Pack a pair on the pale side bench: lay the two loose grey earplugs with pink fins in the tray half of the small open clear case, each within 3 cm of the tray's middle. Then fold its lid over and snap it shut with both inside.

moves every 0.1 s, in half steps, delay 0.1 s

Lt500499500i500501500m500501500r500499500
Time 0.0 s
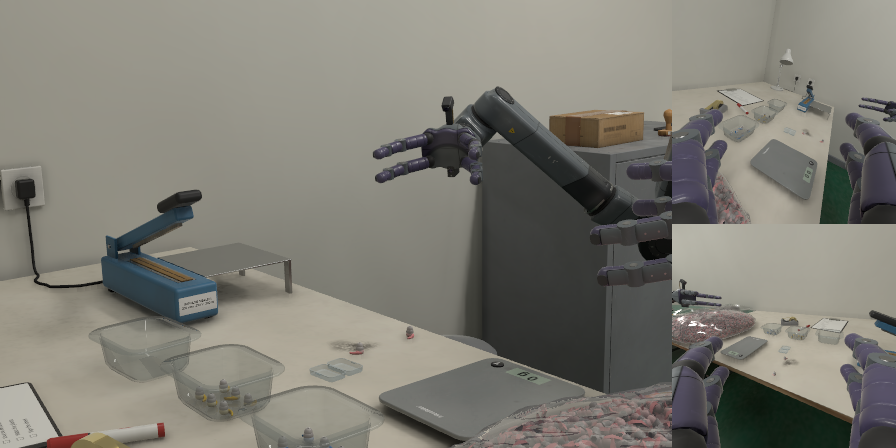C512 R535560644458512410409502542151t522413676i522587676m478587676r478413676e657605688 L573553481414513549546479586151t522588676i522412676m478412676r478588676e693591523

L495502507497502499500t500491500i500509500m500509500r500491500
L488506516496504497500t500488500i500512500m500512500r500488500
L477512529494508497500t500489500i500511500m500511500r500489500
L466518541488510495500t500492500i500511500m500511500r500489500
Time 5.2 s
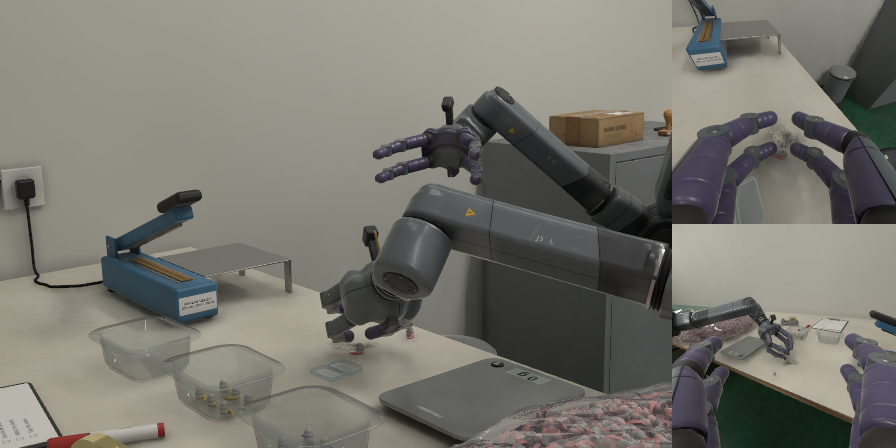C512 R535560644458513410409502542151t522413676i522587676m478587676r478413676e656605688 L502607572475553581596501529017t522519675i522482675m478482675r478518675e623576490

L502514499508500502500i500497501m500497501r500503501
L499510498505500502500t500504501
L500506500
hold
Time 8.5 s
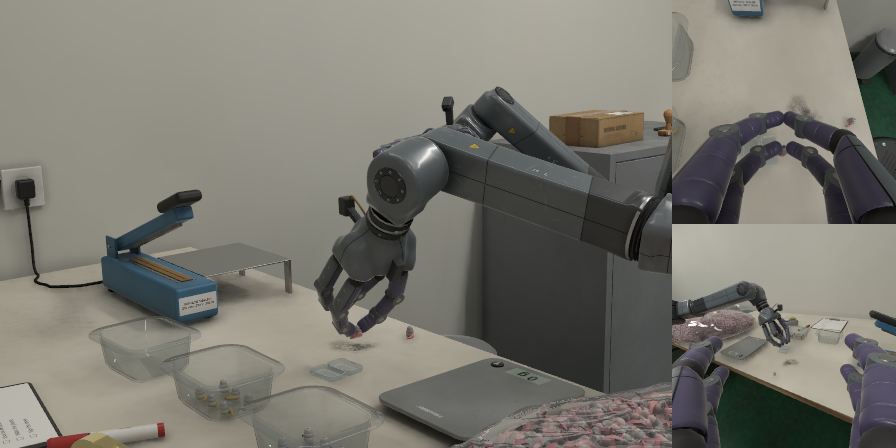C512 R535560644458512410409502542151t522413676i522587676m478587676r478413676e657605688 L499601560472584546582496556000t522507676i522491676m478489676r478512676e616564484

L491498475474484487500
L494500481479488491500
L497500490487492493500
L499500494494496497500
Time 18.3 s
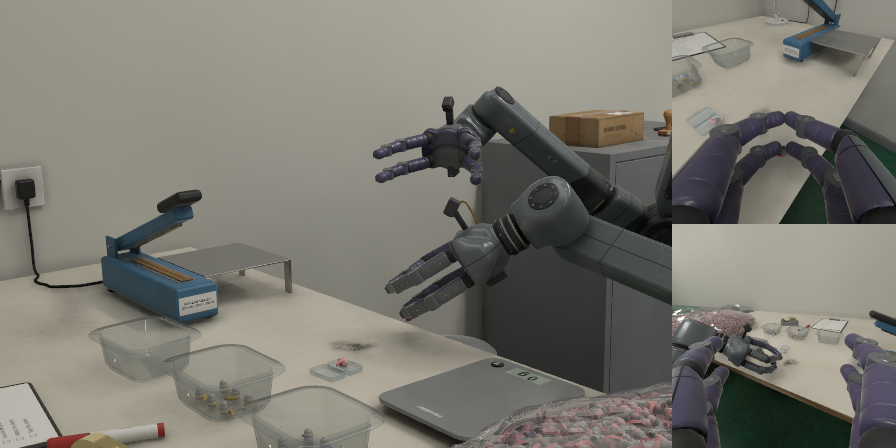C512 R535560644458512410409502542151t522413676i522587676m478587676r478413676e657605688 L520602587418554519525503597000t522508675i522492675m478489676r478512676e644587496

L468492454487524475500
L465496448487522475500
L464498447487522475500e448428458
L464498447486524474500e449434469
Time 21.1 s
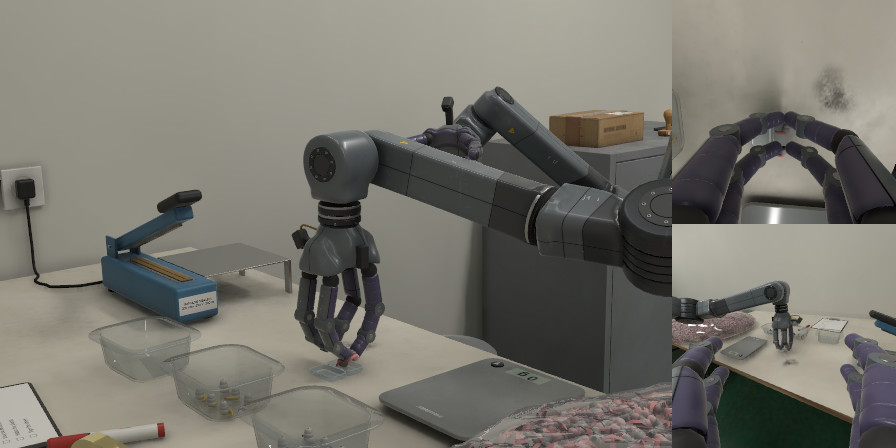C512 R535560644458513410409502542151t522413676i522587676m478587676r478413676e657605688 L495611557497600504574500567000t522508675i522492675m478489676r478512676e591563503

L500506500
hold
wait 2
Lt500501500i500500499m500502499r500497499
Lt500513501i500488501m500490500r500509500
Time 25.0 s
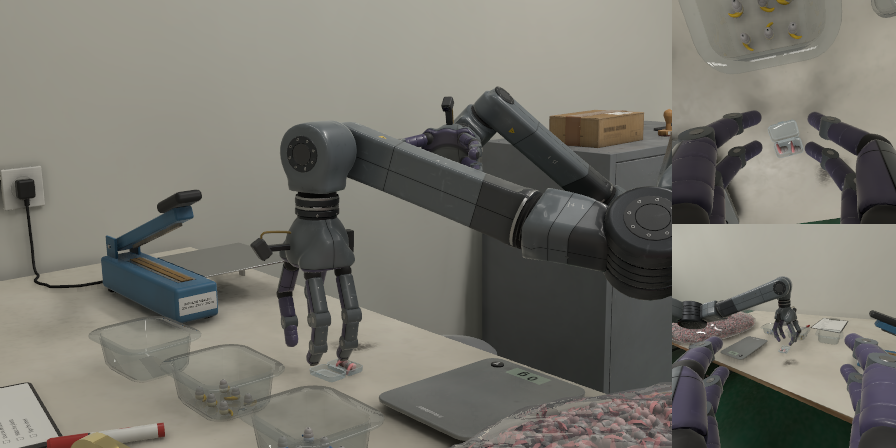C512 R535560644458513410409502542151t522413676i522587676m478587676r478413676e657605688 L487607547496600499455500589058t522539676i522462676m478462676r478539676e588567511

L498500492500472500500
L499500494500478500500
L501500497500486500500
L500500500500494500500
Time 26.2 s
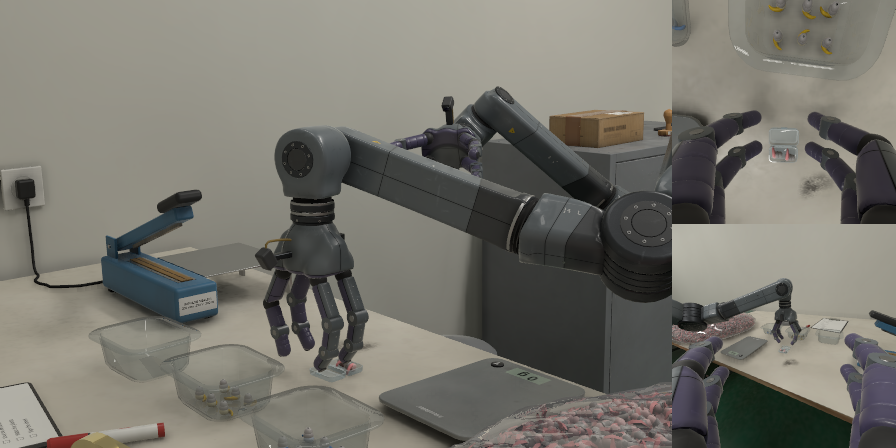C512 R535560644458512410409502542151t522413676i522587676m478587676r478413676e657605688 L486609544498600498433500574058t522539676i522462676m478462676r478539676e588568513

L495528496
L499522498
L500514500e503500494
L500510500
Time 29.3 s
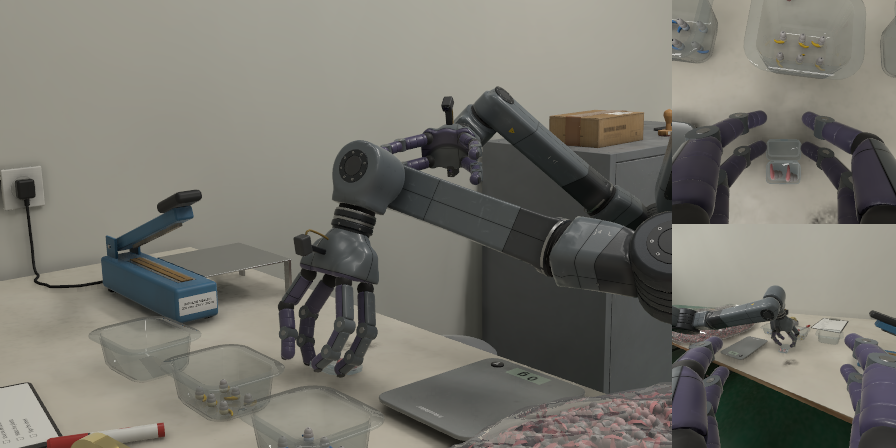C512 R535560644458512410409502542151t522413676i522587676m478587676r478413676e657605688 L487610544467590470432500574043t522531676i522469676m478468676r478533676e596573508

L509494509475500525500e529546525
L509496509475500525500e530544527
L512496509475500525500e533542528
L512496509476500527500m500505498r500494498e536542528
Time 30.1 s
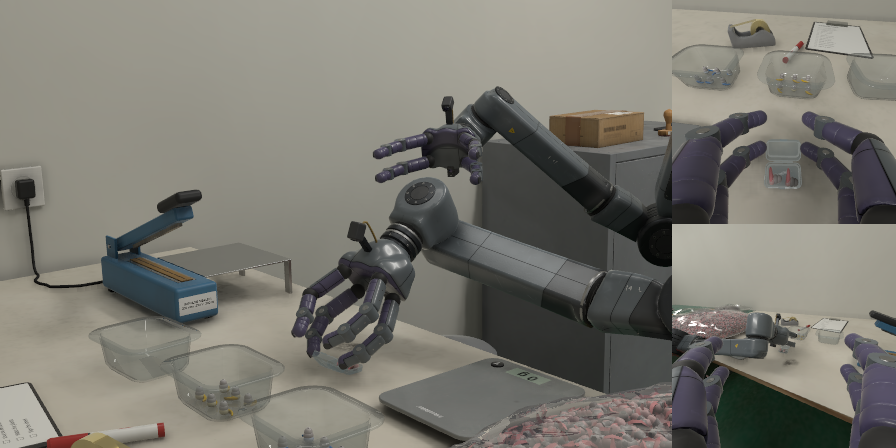C512 R535560644458513410409502542151t522413676i522587676m478587676r478413676e656605688 L490607548439556444432500574043t522531676i522469676m478468676r478532676e611591519

L506502503487500514500r500494499e527522524
L504502503493500508500
L503502501494500506500m500506499e509508509
L500502500495500503500e508508511
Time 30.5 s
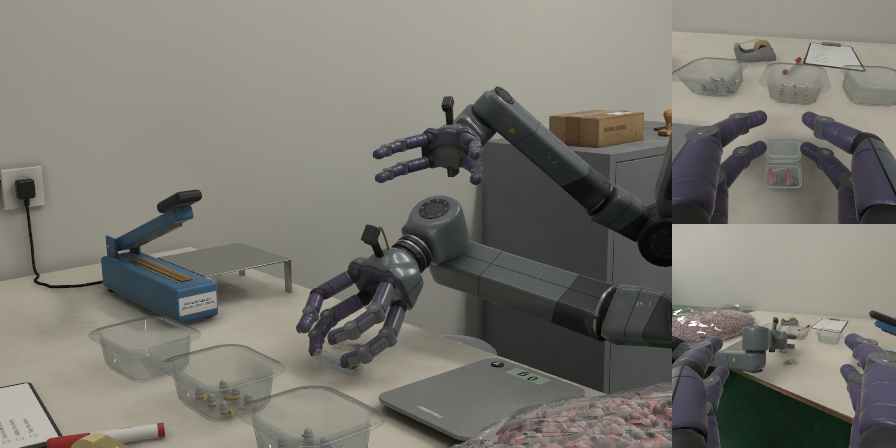C512 R535560644458513410409502542151t522413676i522587676m478587676r478413676e657605688 L491607549434545440432500574043t522531676i522469676m478468676r478532676e617597525

Le505504509
hold
hold
Lt500505500i500496500m500502499r500498499
Lt500508500i500492500m500497499r500503499
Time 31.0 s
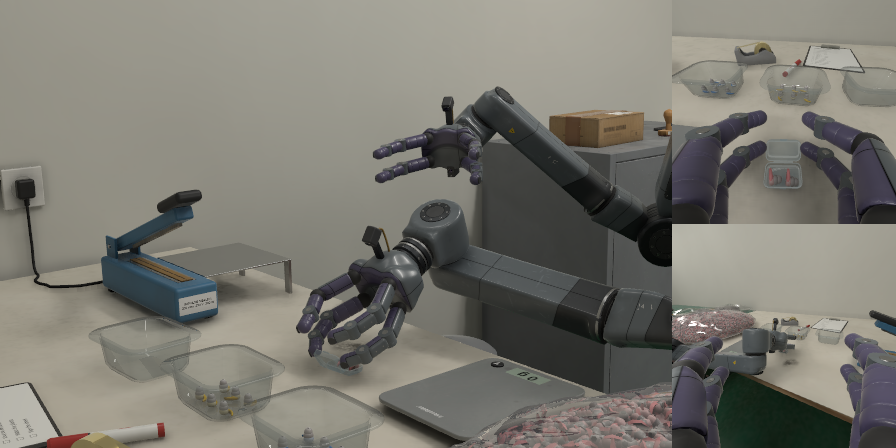C512 R535560644458512410409502542151t522413676i522587676m478587676r478413676e657605688 L491607549434544439432500574043t522531676i522469676m478468676r478532676e618597526

Lm500496499r500504499
Lt500504500m500495500r500505500
Lm500495501r500505501
Li500499500
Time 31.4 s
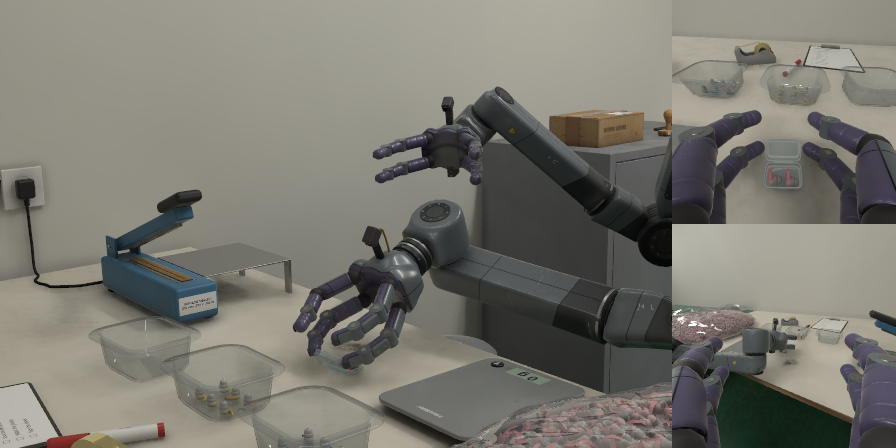C512 R535560644458512410409502542151t522413676i522587676m478587676r478413676e657605688 L491607549434544439432500574058t522539676i522461676m478464675r478536675e618597526

hold
hold
Lr500501500
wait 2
L500498500504500498500
L499498498509500491500e504508520
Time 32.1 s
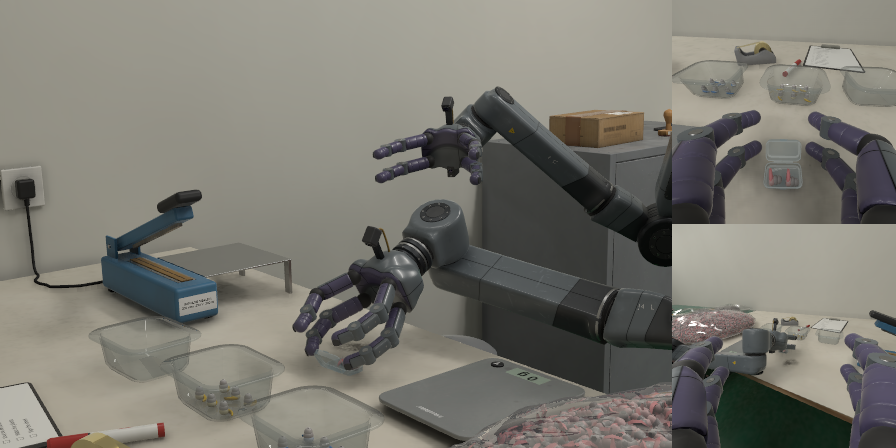C512 R535560644458512410409502542151t522413676i522587676m478587676r478413676e657605688 L491607549434545439432500574059t522539676i522461676m478461676r478539676e618597526

L495498496514500483500e504514541
L492500493518500479500e499516553
L492500493522500477500e492512557
L493500492525500475500
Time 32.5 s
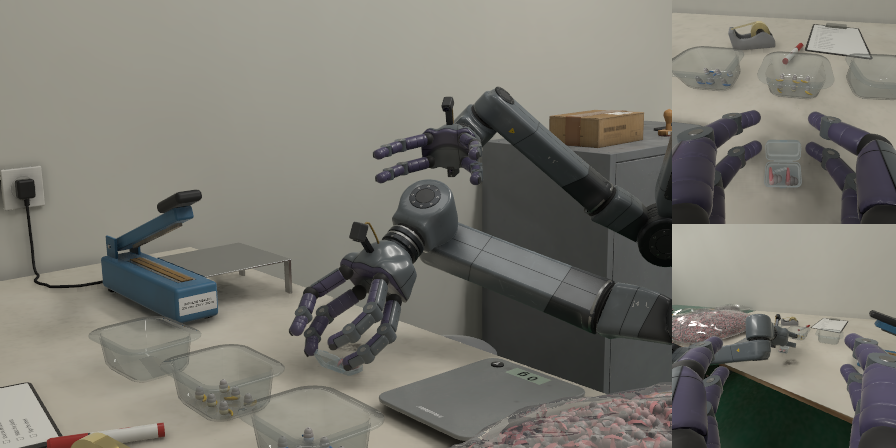C512 R535560644458512410409502542151t522413676i522587676m478587676r478413676e656605688 L490607548442562447433500574059t522539676i522461676m478461676r478540676e618600536

L492500493524500473500
L491500491524500473500
L491502491524498473500
L492502493526498472500
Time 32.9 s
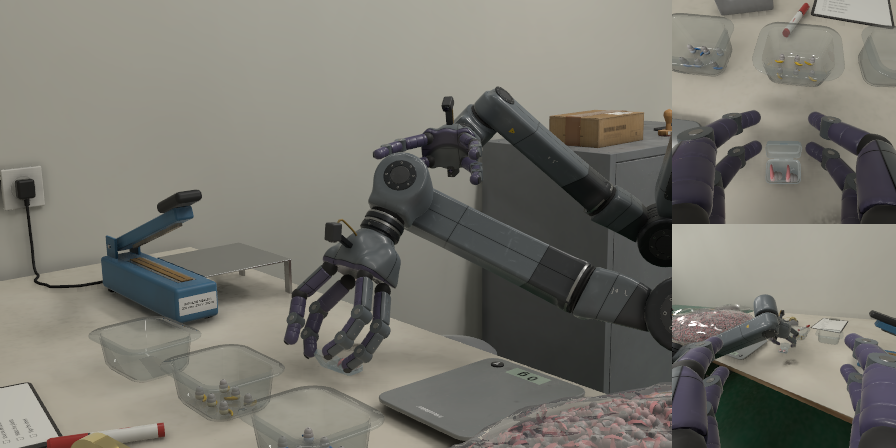C512 R535560644458513410409502542151t522413676i522587676m478587676r478413676e656605688 L489608546455579459433500574059t522539676i522461676m478461676r478540676e613599541

L492502493526500472500
L492502493524500473500
L493502490524500473500
L493504492524500473500
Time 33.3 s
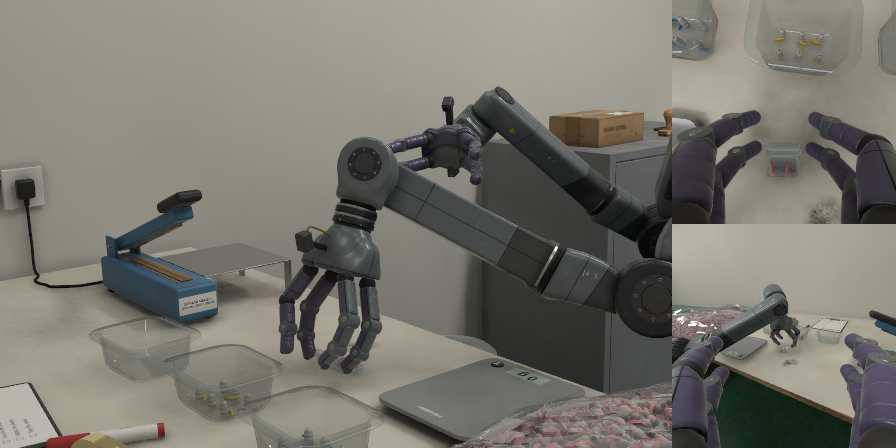C512 R535560644458513410409502542151t522413676i522587676m478587676r478413676e657605688 L487610545475594477432500574059t522539676i522461676m478461676r478540676e600592548

L492504493522500474500
L493504495520500478500
L495502496513500486500
L499500498508500493500
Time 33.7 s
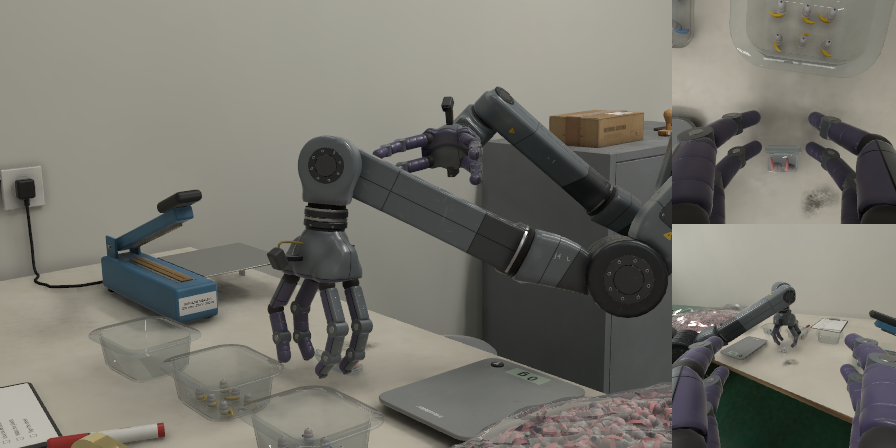C512 R535560644458513410409502542151t522413676i522587676m478587676r478413676e657605688 L486611545490599491432500574059t522539676i522461676m478461676r478540676e593587550

L499500498504500495500
L499500498503500496500e494494494
Le498498492
hold
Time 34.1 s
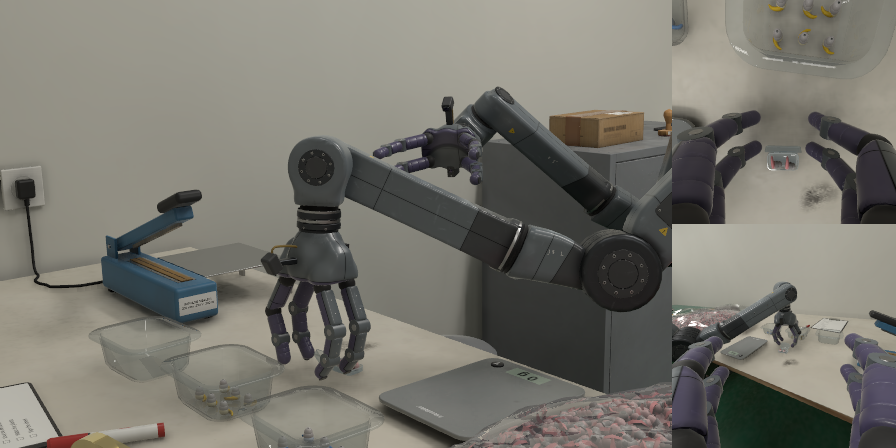C512 R535560644458512410409502542151t522413676i522587676m478587676r478413676e656605688 L486611544494600494433500574059t522539676i522461676m478461676r478540676e590585550

hold
Lt500496500i500505500m500504500r500496500
Lt500495500m500505500r500495500
Lt500495500i500505500m500505500r500495500
Lt500495500i500505500m500505500r500495500
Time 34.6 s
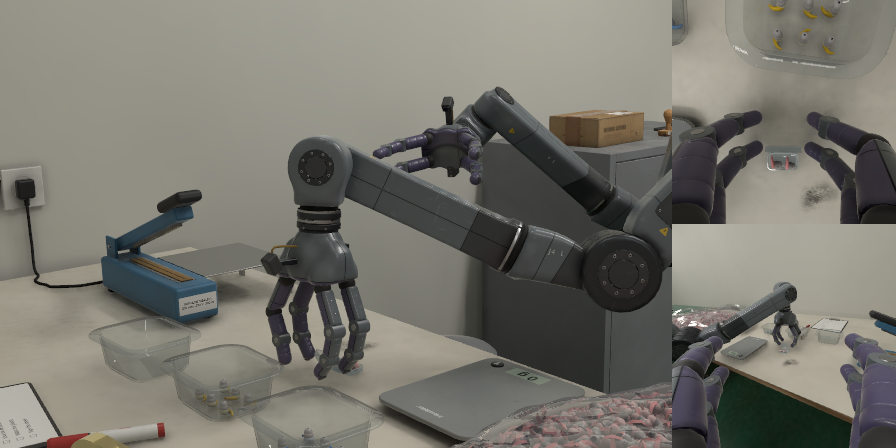C512 R535560644458512410409502542151t522413676i522587676m478587676r478413676e656605688 L486611544494600494433500574053t522536676i522464676m478463676r478537676e590585549

Lt500497499i500505499m500505499r500495499
Lt500498500i500502500m500503500r500497500
Lt500498499i500504499m500504499r500496499
Lt500498500m500505499r500495499
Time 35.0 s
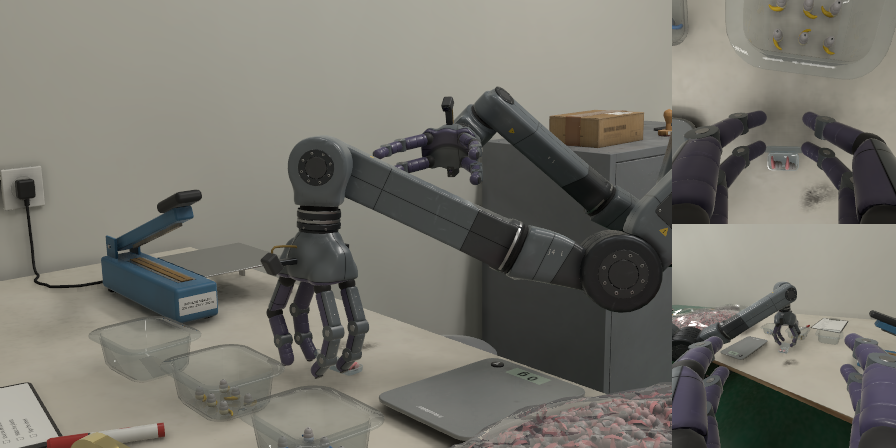C512 R535560644458512410409502542151t522413676i522587676m478587676r478413676e656605689 L486611544494600494433500574044t522532676i522469676m478467676r478534676e590585549

Lt500500501i500499500m500502500r500498500
Lt500501501r500498500
hold
Lm500503500r500497500
L503498501497500504500
L504496503493500508500m500503499r500496499
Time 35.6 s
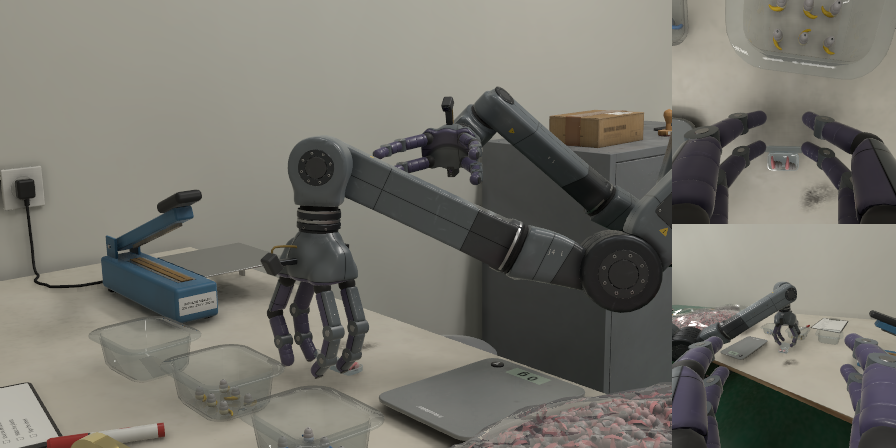C512 R535560644458512410409502542151t522413676i522587676m478587676r478413676e656605688 L486611544494600494433500574044t522531676i522468676m478467676r478533676e590585549

L506494506487500514500m500504499r500496499
L507492508483500518500
L508492507480500522500r500496499
L509492509478500526500r500495499
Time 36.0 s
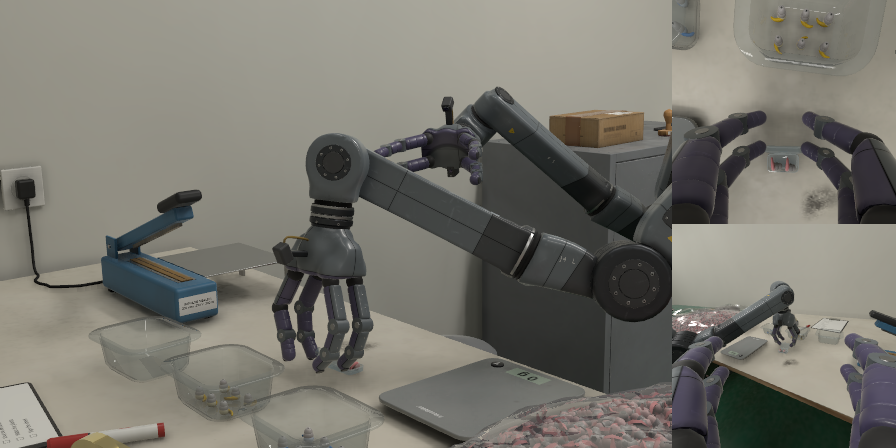C512 R535560644458512410409502542151t522413676i522587676m478587676r478413676e656605689 L487610545484598485432500574044t522531676i522468676m478467676r478533676e596589549

L512492509478500526500m500505499
L512494509477500524500
L510496510477500524500r500495499
L510498510477500524500e541520475
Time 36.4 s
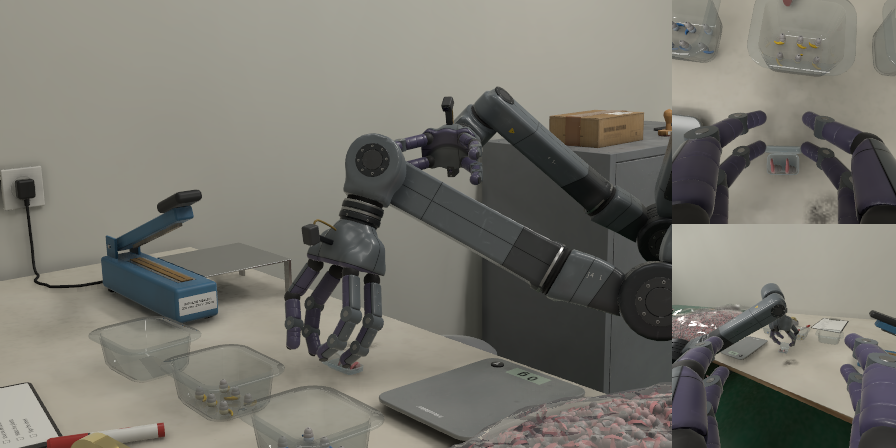C512 R535560644458512410409502542151t522413676i522587676m478587676r478413676e656605689 L489608546466589469433500574044t522532676i522468676m478467676r478533676e605596546

L512498509476500527500m500506499r500494499e543518474
L513498511476500527500e545520491
L513500511478500526500m500506498e546520505
L513500511478500526500r500494499e541516496
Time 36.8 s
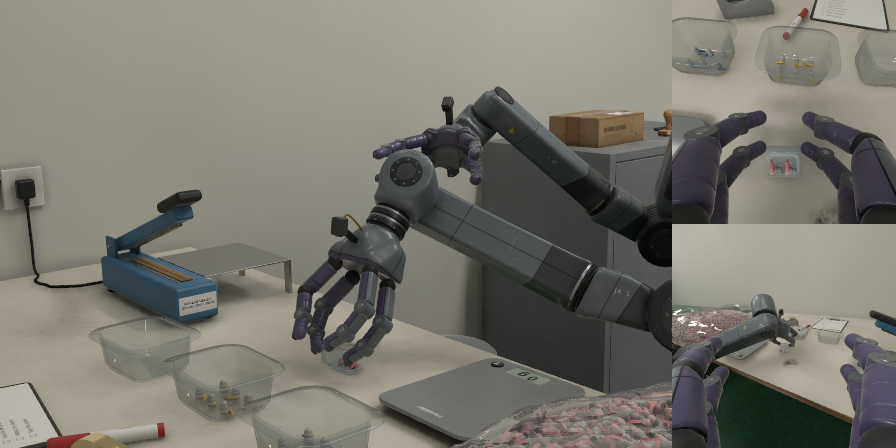C512 R535560644458512410409502542151t522413676i522587676m478587676r478413676e656605688 L491606548450573454433500574044t522532676i522468676m478467676r478533676e615600543

L513502511475500525500m500507498
L512504509475498525500r500493499
L511506508476500527500e533508489
L510504510478500526500e537510501
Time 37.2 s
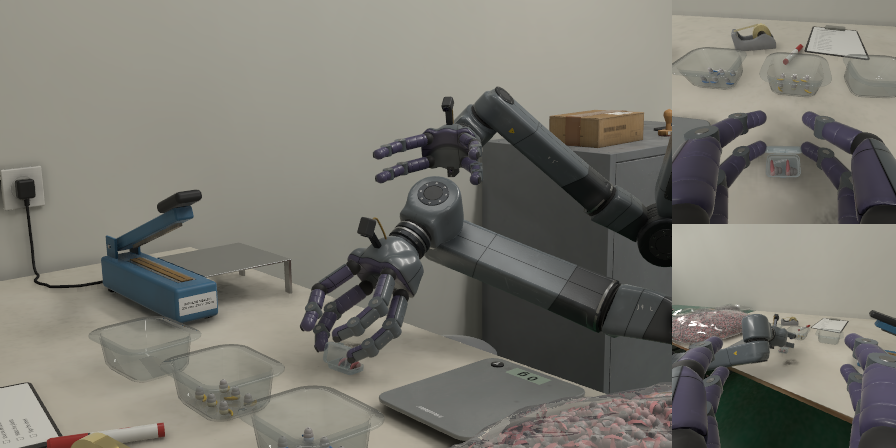C512 R535560644458512410409502542151t522413676i522587676m478587676r478413676e656605688 L493606550438553442432500573044t522532676i522468676m478468676r478533676e623603540

L510506510478500523500m500507499r500493498e528508496
L509506509481500519500
L505506504487500514500r500492498
L503502501493500508500m500508499e508500498
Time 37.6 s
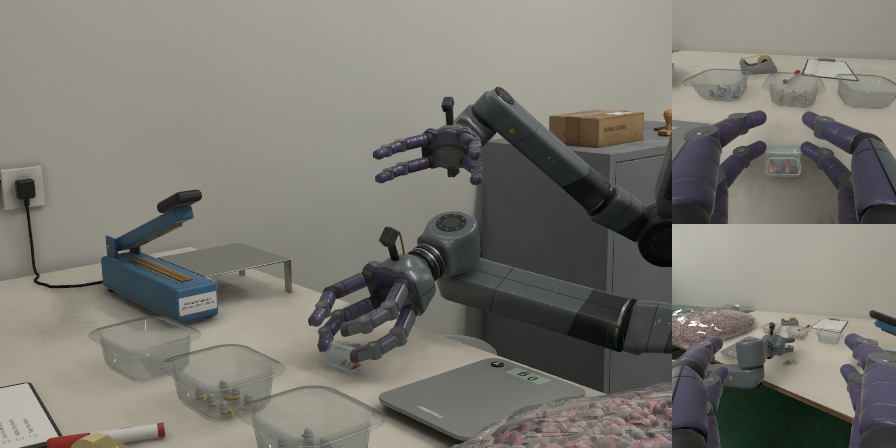C512 R535560644458512410409502542151t522413676i522587676m478587676r478413676e657605688 L495606552431532436432500573044t522532676i522468676m478467676r478532676e629604539

L502502499e512504509
L502502499496500502500e513506516
Le508504511
Lm500509498r500492498
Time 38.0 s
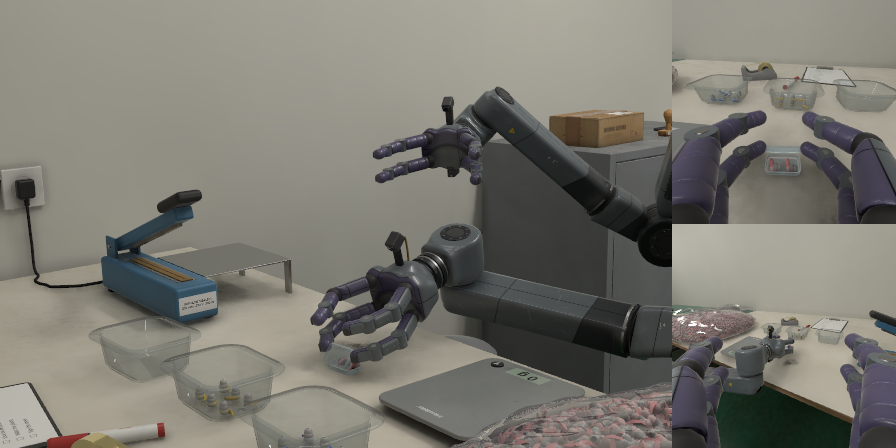C512 R535560644458512410409502542151t522413676i522587676m478587676r478413676e657605688 L495606553429527435432500573044t522532676i522468676m478467676r478532676e631605540

L500500500
hold
Lt500504500i500496500m500505498r500496498
Lt500506499i500494500m500502498r500499498
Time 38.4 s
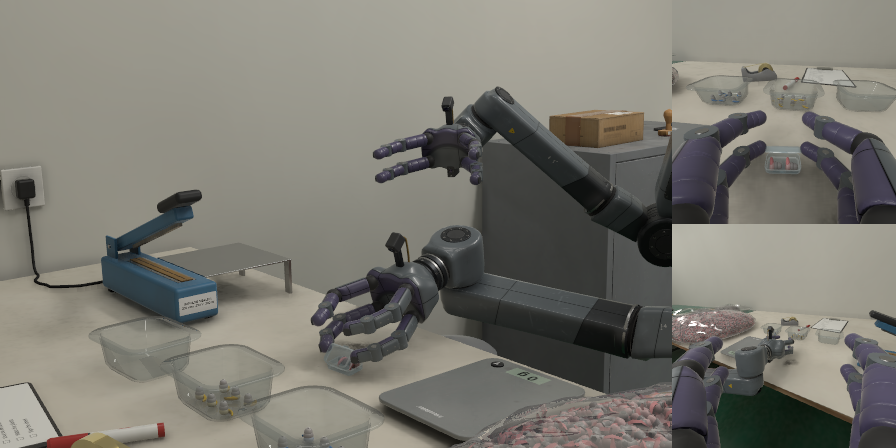C512 R535560644458512410409502542151t522413676i522587676m478587676r478413676e657605688 L495606553429526434432501573044t522532676i522468676m478467676r478532676e631605541

Lt500505500m500501498r500500499
Lm500500499r500500499
Lr500501500
Lm500499500
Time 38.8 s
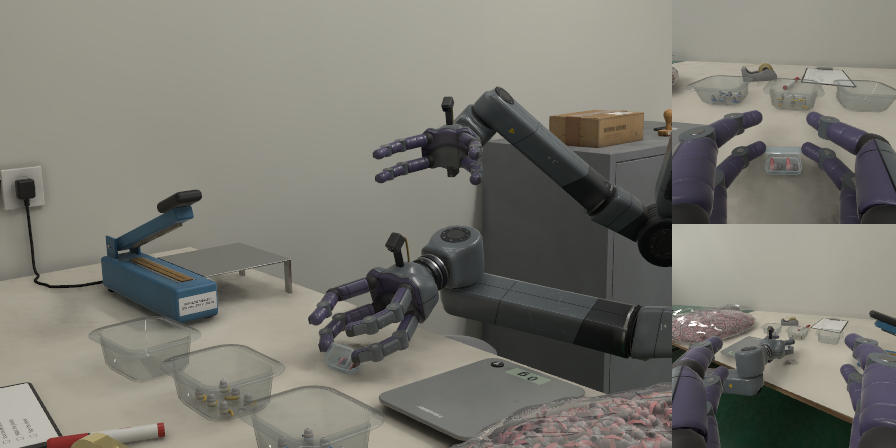C512 R535560644458512410409502542151t522413676i522587676m478587676r478413676e657605688 L495606553429526434432501573055t522537676i522463676m478467675r478534675e631605541

L500498500m500498500r500501500
L499492498504500498500r500502500
L495484496508500493500m500497501r500503501
L491474491513500486500
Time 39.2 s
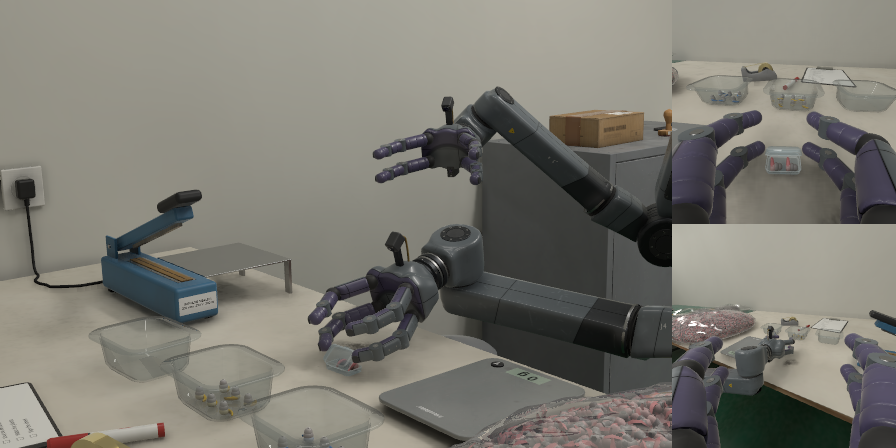C512 R535560644458512410409502542151t522413676i522587676m478587676r478413676e657605688 L495606552429527435432500573056t522537676i522462676m478465675r478535675e631605541

L492468489517500482500m500498501
L498472483520500478500
L505482479521500475500
L511490474523500476500
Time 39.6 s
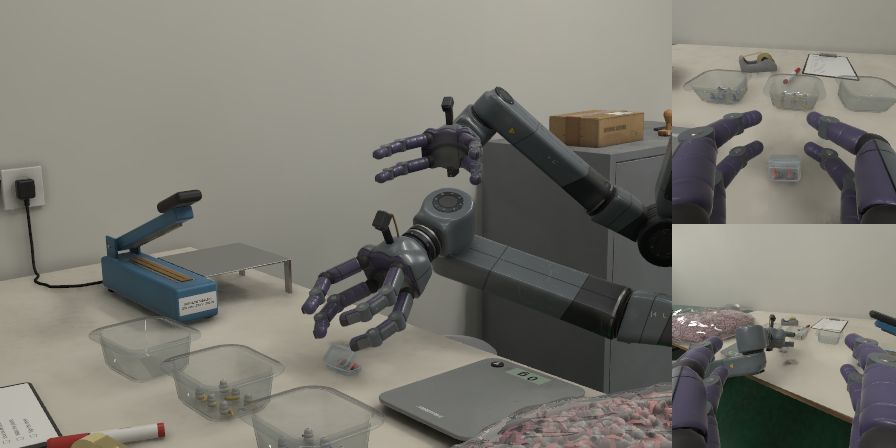C512 R535560644458512410409502542151t522413676i522587676m478587676r478413676e657605688 L494601550434544439432500574056t522537676i522462676m478463676r478537676e628605546

L514498472523500476500
L514502476520500478500
L511502483517498482500e483496511
L509504488511498487500
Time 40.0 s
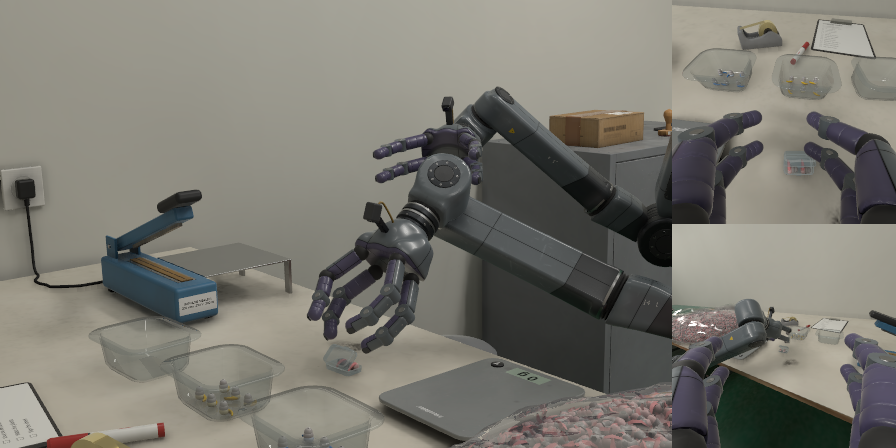C512 R535560644458512410409502542151t522413676i522587676m478587676r478413676e657605688 L497600545443564449433500574056t522537676i522462676m478463676r478537676e626605551

L510510493505500493500
L509516500503500496500
L509518504
L509516509
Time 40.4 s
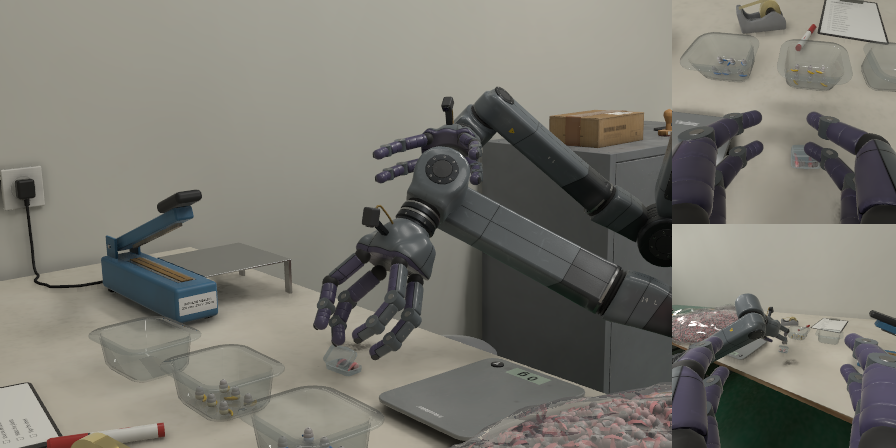C512 R535560644458512410409502542151t522413676i522587676m478587676r478413676e656605688 L499603543448571452433500574056t522537676i522462676m478463676r478537676e626605551

L510514510
L510512510
L509512509
L505510504
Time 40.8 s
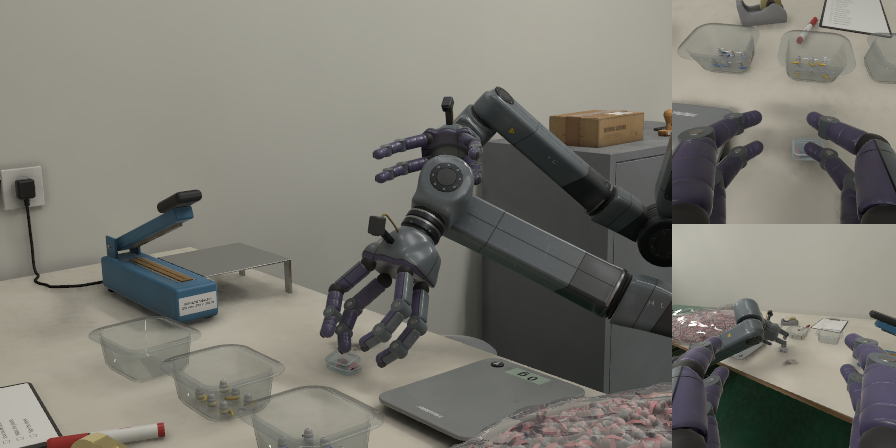C512 R535560644458512410409502542151t522413676i522587676m478587676r478413676e656605688 L501606545448571452432500574056t522537676i522462676m478463676r478537676e629605552

L501508502
L501508502
L502508499
hold
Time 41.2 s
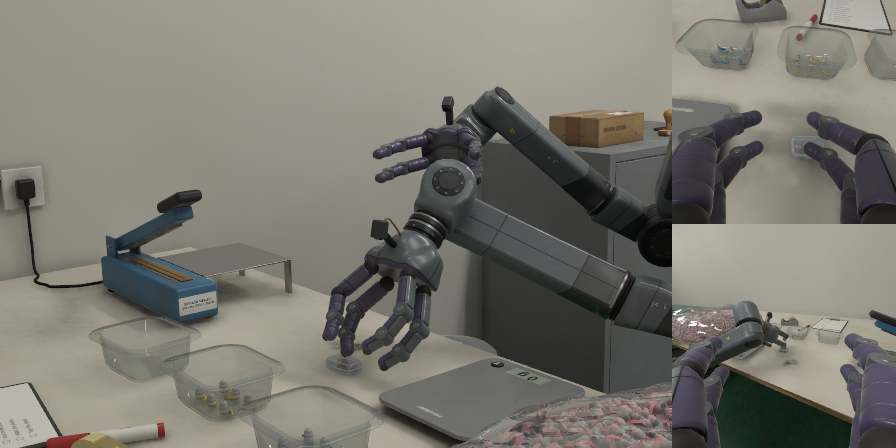C512 R535560644458512410409502542151t522413676i522587676m478587676r478413676e657605688 L502607546448570452432500574056t522537676i522462676m478463676r478537676e630606552

hold
hold
L500494500t500508500i500492500m500492500r500510501
L500480500t500517500i500484500m500483500r500521500
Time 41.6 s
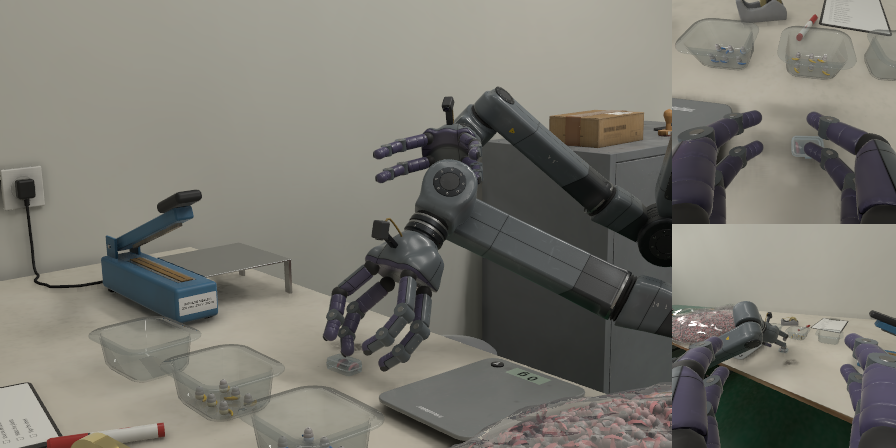C512 R535560644458512410409502542151t522413676i522587676m478587676r478413676e657605688 L502607546447571452432499574056t522537676i522462676m478463676r478537676e630606552

L499460503501500497500i500484500m500484500r500520500e477494503
L499448510503500496500r500510500e466490509
L497444524509500491500r500501500e450484529
L495442537514500483500e436476546
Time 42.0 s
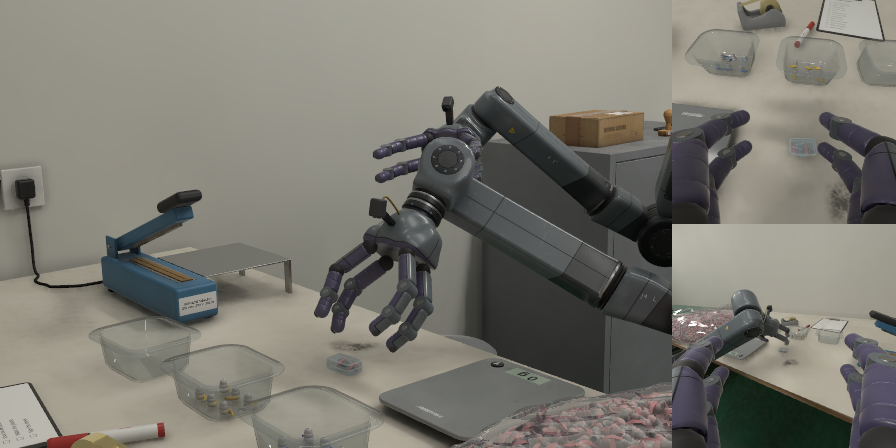C512 R535560644458512410409502542151t522413676i522587676m478587676r478413676e656605688 L502599548449573454432500574088t522554676i522446676m478446676r478557676e626605553

L494444540516500482500e434468559
L495450537514500483500e446466573
L496464527509500488500e463472559
L498478517505500493500e475482529
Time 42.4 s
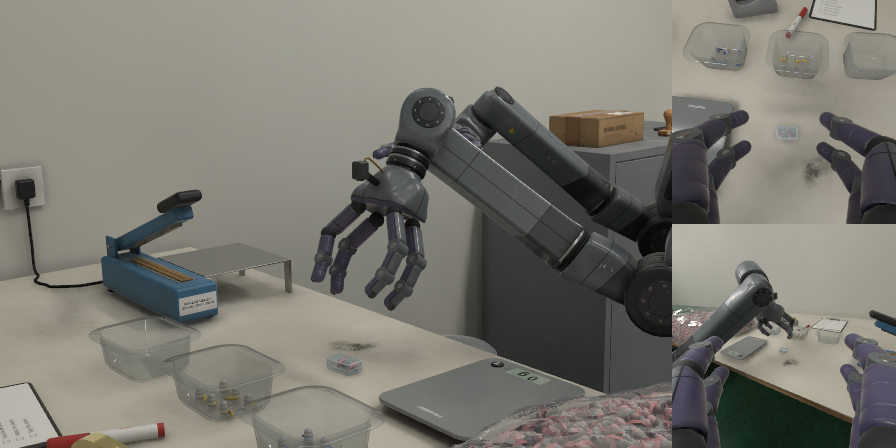C512 R535560644458512410409502542151t522413676i522587676m478587676r478413676e657605688 L501588556459583462433500574089t522554676i522446676m478446676r478555676e613599566

L499490507504498495500
hold
hold
L501500502
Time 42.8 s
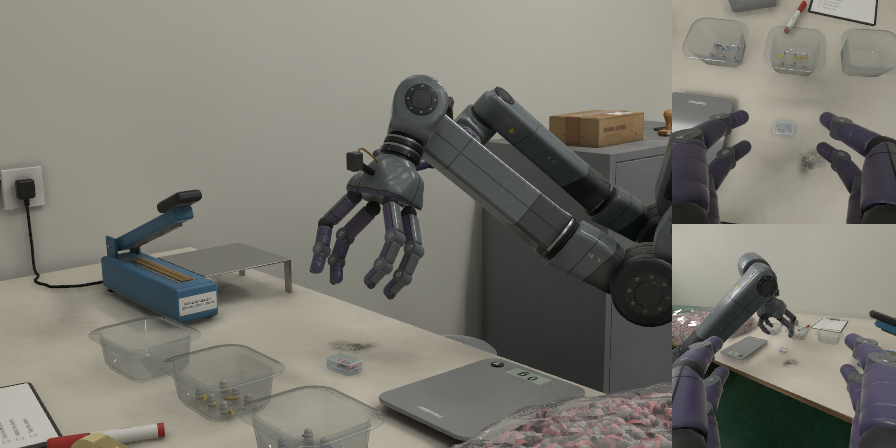C512 R535560644458512410409502542151t522413676i522587676m478587676r478413676e657605688 L501586558461585464432500573089t522554676i522446676m478446676r478555676e609596570

hold
hold
hold
hold
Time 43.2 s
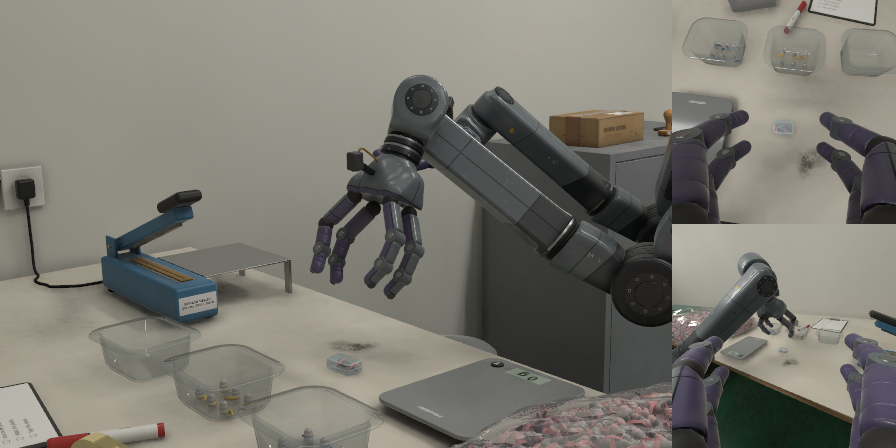C512 R535560644458512410409502542151t522413676i522587676m478587676r478413676e657605688 L501586558461585464432500573089t522554676i522446676m478446676r478555676e609596570

hold
hold
hold
hold
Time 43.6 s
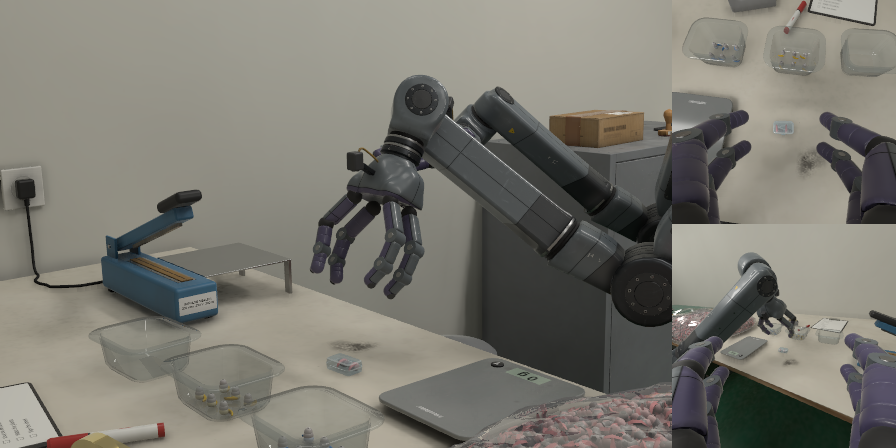C512 R535560644458512410409502542151t522413676i522587676m478587676r478413676e657605688 L501586558461585464432500573089t522554676i522446676m478446676r478555676e609596570

done
